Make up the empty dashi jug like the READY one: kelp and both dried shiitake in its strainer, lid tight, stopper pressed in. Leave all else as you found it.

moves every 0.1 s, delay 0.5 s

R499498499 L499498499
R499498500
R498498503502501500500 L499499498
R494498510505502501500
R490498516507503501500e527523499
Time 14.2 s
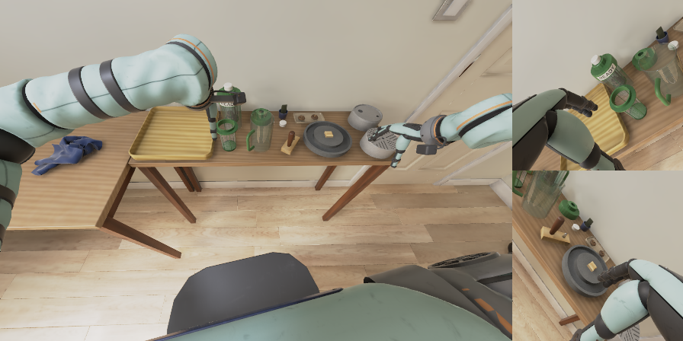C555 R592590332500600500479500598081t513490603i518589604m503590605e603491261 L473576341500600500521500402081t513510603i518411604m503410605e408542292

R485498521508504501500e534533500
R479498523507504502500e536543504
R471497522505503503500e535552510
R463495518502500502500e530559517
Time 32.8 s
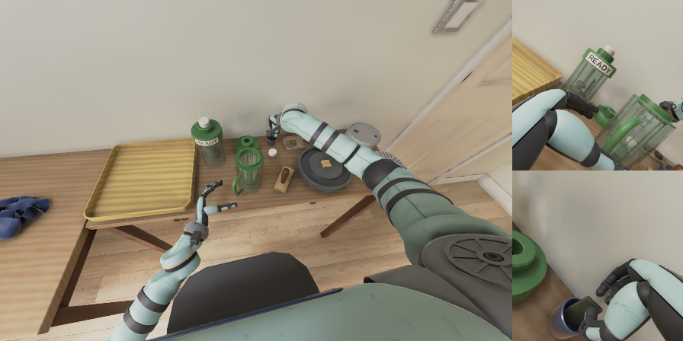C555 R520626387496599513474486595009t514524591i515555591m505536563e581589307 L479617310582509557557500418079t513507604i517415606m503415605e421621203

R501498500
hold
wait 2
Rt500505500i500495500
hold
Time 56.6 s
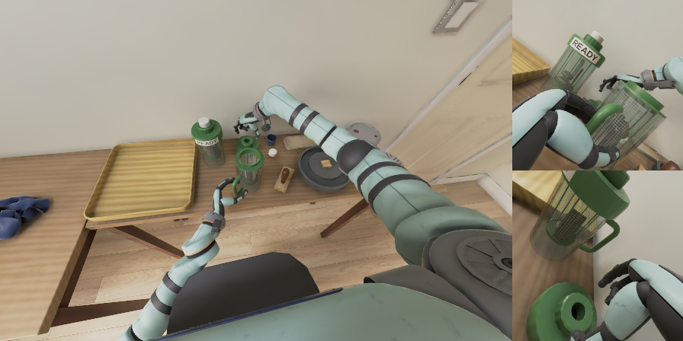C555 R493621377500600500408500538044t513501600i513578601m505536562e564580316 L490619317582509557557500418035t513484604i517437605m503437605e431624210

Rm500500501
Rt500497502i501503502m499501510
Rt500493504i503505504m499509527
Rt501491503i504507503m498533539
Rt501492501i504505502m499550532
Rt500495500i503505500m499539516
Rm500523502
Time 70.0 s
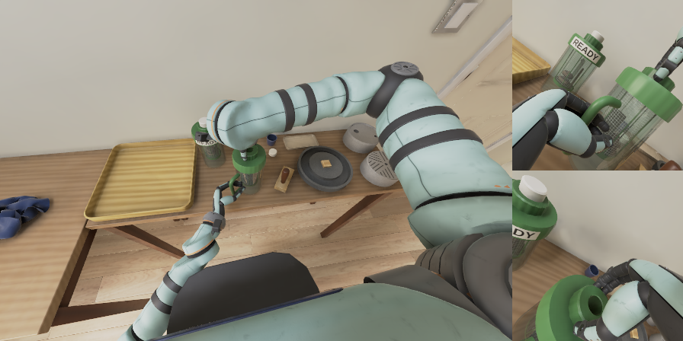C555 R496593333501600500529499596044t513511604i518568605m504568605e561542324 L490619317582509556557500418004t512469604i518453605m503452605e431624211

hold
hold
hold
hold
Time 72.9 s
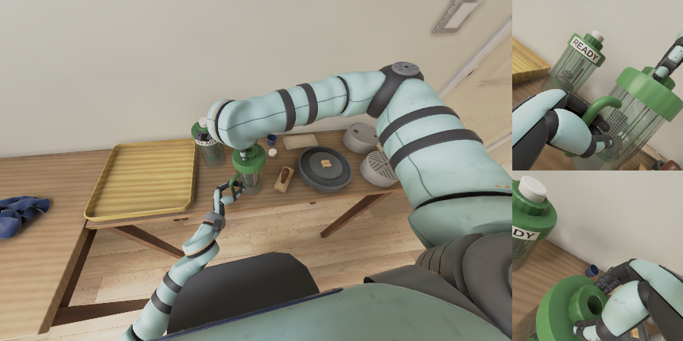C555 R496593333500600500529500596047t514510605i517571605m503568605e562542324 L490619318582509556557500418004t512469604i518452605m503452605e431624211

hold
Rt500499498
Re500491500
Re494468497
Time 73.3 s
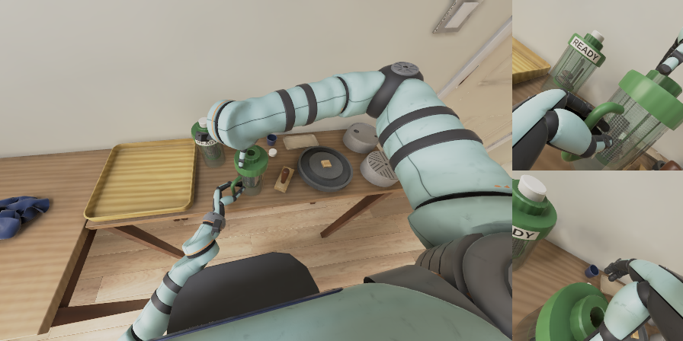C555 R496593333501600500529500596081t513474594i517607592m503606594e562542324 L490619317582509557557500418004t512469604i518453605m503452605e431624210

Re492453494
Re486447489 Le500499502
R500498498e483446485
Re476448480
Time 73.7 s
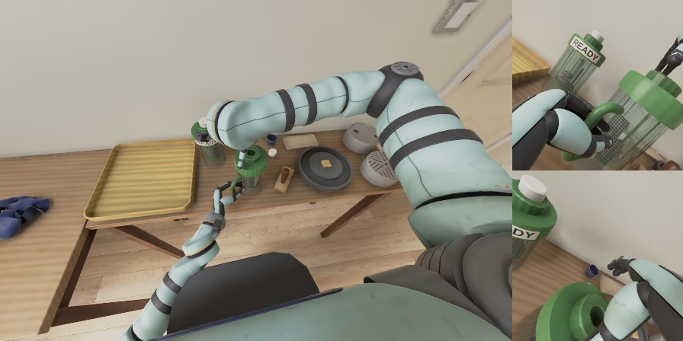C555 R496593333501600500529500596081t513469589i518610590m503611591e561541324 L490619317582509557557500418004t512469604i518453605m503452605e431625210

Re473451476
Re468454471
Re464459467
Re461465463
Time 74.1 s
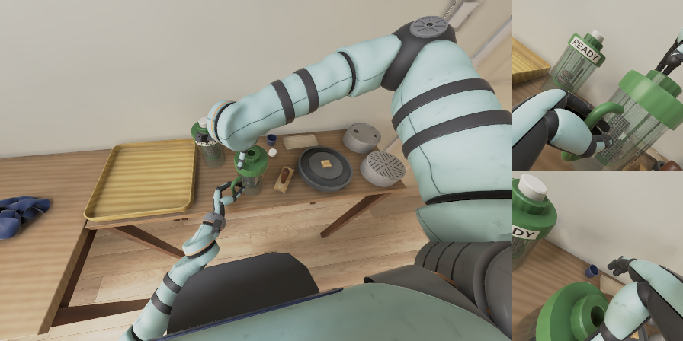C555 R496594333501600501529499596081t513469589i518610590m503611590e555518319 L490619317582509557557500418004t512469604i518453605m503452605e431625210

Re458470459
R500498499500496500500t500503503i500496503m500496503e467480466
R500498499499478500500t500505505i500494505m500495505e513496502
R501500498499460500500m500495504e562516537
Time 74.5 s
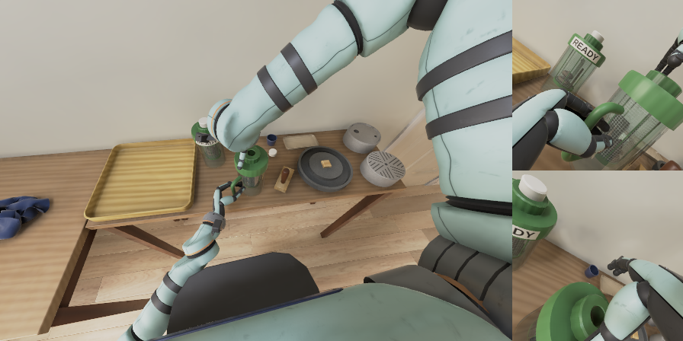C555 R496594333501600500529499596081t513469589i518610590m503611590e542498307 L490619317582509557557500418004t512469604i518453605m503452605e431624210

R503500500499452501500m500496503e576524539
R503499502500451501500t501500500m500499500
R501498500500452501500t500503501i500495502m500497501
R499498498499452500500t500500499i500500499m500500501
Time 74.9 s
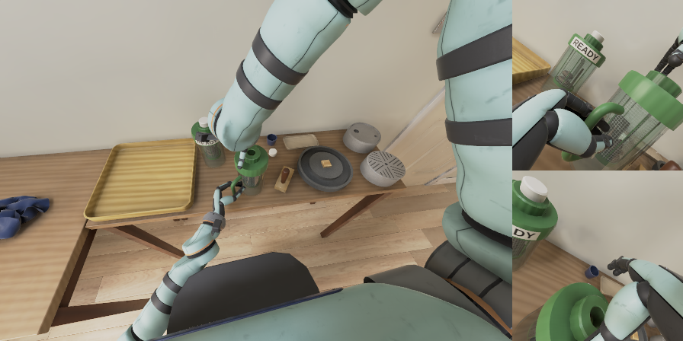C555 R496593333502600501522499598081t513470590i518608591m503609592e534489297 L490619318582508557557500418004t512469604i518453605m503452605e432624211

R499498498499451500500t500502501i500498501m500499501e517499497
R499498499500451501500t500507504i500496502m500497501
R498498501500451502500t500513507i500490504m500494501e468484490
R498497500499451501500i500492504m500495501e471496498
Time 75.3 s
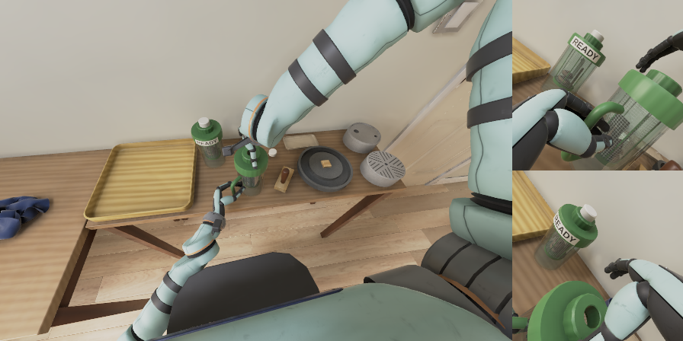C555 R496593333502600500453501588081t513473593i518604595m503605595e560497308 L490619317582509557557500418004t512469604i518453605m503452605e430624210

R500499497498452499500t500494497i500505498m500502500e487510509
R502499498499453499500i500510496m500505499e496520516
R502499499499452500500
R501500498499452500500
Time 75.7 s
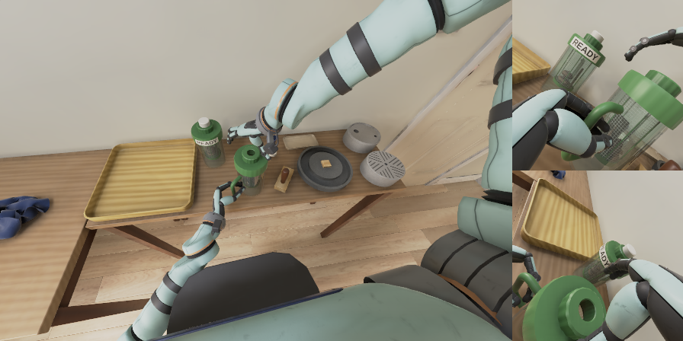C555 R496593333501600501406500534081t513478596i518600597m503603596e558493305 L490619317582509557557500418004t512469604i518453605m503452605e431624211

R500499498499452499500e483524514
R500499498499452499500
R500499498499452499500e478526511
R500498498499452499500e482527510
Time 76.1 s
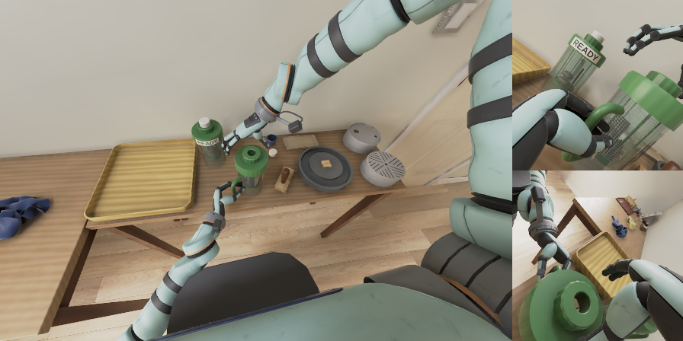C555 R496593333501600501408501461081t513477595i518602596m503603596e554500310 L490619317582509557557500418004t512469604i518453605m503452605e431624210

R501498498499452499500
R501500498500457500500e475513501
R502507494500475500500
R505513492500492500500
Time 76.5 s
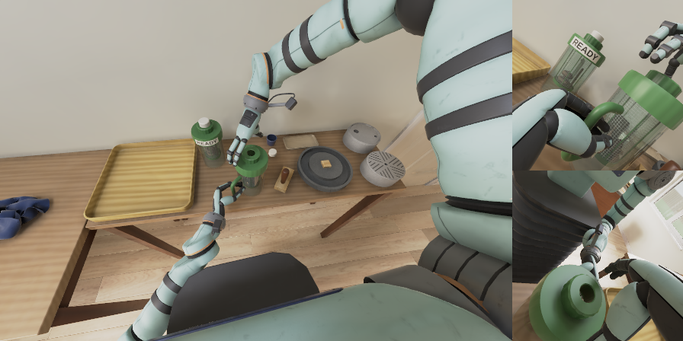C555 R496593333501600501458501409081t513474594i518604595m503604596e546510315 L490619317582509557557500418004t512469604i518453605m503452605e431625210

R506515492
R506513493
R504506496
hold
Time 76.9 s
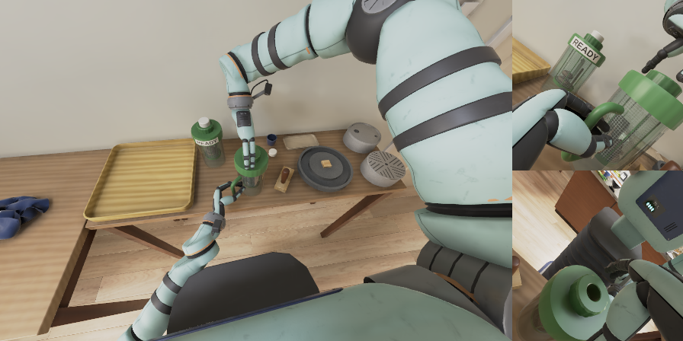C555 R496594333500600500522500403081t513474594i518604595m503604596e539516316 L490619317582509557557500418004t512469604i518453605m503452605e431624210

hold
Rt500503502i500495503m500497502
R500499499t500505503i500494504m500495503
Ri500494504m500495503
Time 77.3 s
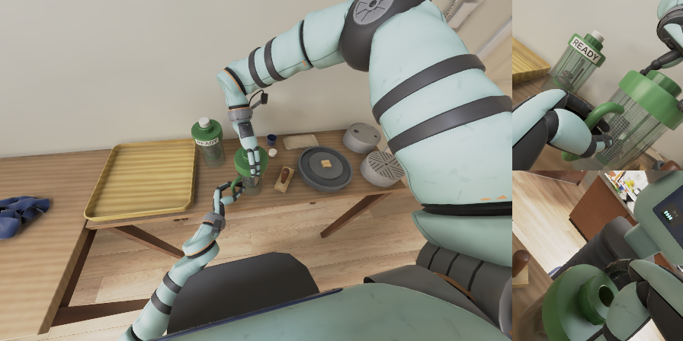C555 R498600330501600500525500403081t513474594i518604595m503604596e540518318 L490619317582509557557500418004t512469604i518453605m503452605e431624210

Rt500503502i500495503m500496503
Rt500497498i500495503m500496503
Ri500495503m500496503
Ri500501500m500495503
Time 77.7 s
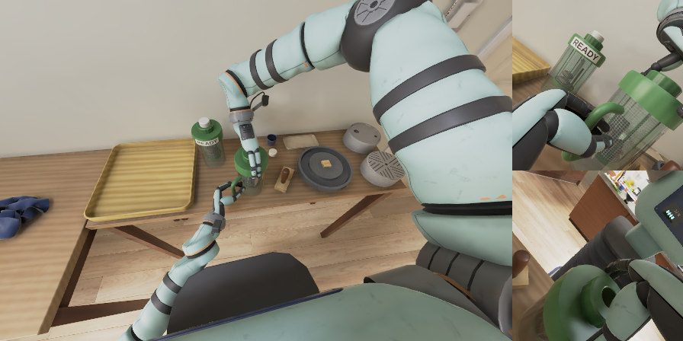C555 R498600330501600500525500403081t513476595i518601597m503602597e540518318 L490619317582509557557500418004t512469604i518453605m503452605e431624210

Ri500501499m500495503
R500500500t500499499m500495503
Rm500495502
Rt500503502i500496502m500498500
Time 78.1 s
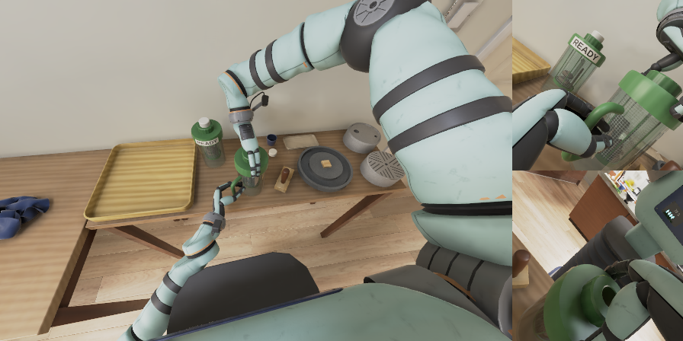C555 R498600330501600500525500403081t513477596i518597600m503598601e540518318 L490619317582509557557500418004t512469604i518453605m503452605e431624210

R501499499t500512506i500489504m500495500
Rt500520509i499483505m500491501
Rt501520508i499483505m500490502
R500500500t501520506i499483505m500488502
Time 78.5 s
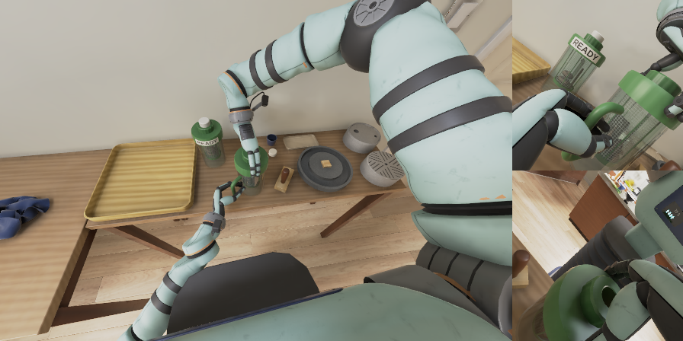C555 R498601330501600500525500403081t513474594i518597599m503593604e540518318 L490619317582509557557500418004t512469604i518453605m503452605e431624210

Rt500520506i499483505m501488502
R500501500i499482505m501488502
Rt499518505m501487502
R501501500500504501500
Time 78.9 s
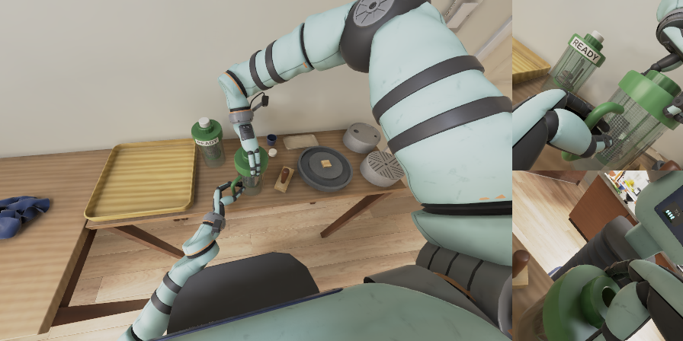C555 R498600330501600500525500403081t513482599i518592601m503591604e540518318 L490619317582509557557500418004t512469604i518453605m503452605e431624211

R501501500500522501500
R501501500500539500500
R501501500500547500500
R501501499500548500500
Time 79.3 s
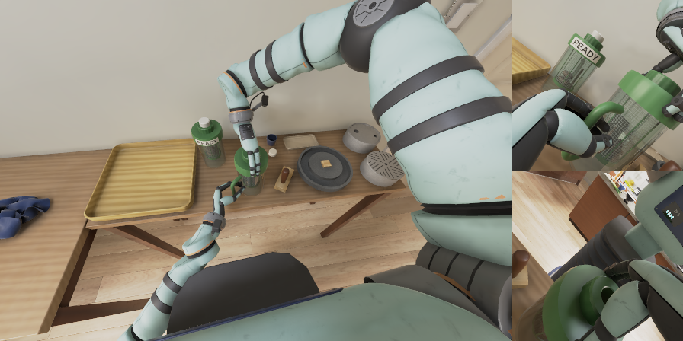C555 R498600330501600500525500403081t514483600i518593602m503591604e540518318 L490619318582509557557500418004t512469604i518453605m503452605e431624211

R501500499499548500500t500517504
R501500499499549501500
R501500499500549501500
R501500499500548500500
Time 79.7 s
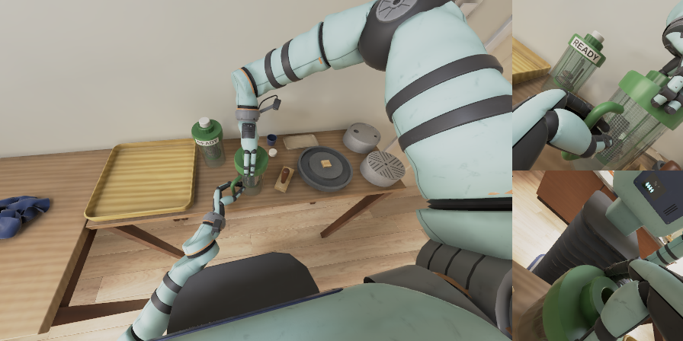C555 R498600330500600500477500403081t513483600i518593602m503591605e551518319 L490619317582509557557500418004t512469604i518453605m503452605e431624211

R500500498499548500500
R500500498499548501500
R500500498500548501500t501515504i498480505m501486502
R500500498500549500500
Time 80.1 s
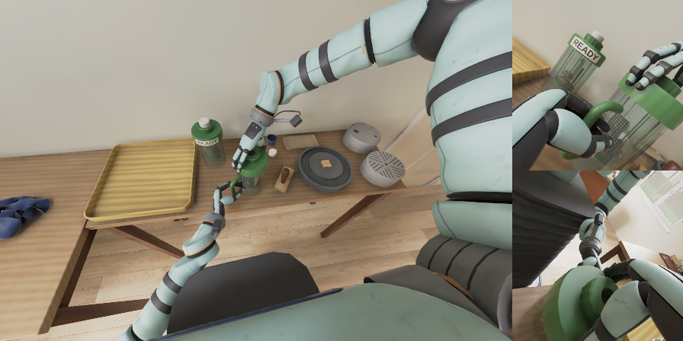C555 R498600330500600500418500443081t512483600i518593602m503591605e565513317 L490619317582509556557500418004t512469604i518453605m503452605e431624210

R500500498500549500500
R501501498500548500500
R501500498500548500500
R501500498500548500500
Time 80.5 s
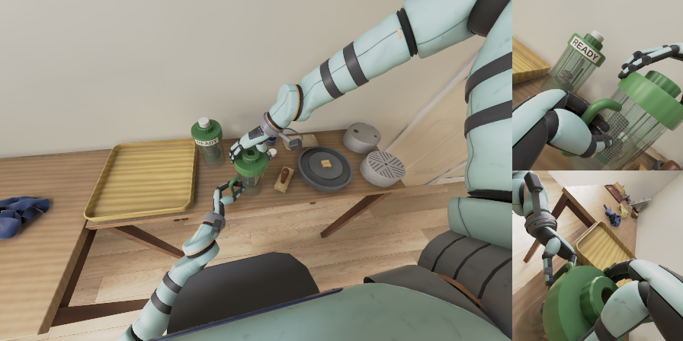C555 R498600330499600499402499520081t513483600i518593602m503591605e567503311 L490619317582509556557500418004t512469604i518452605m503452605e431624210

R500501498500548499500
R500500499500548499500
R500500499500548500500
R500501499500544500500t499515504
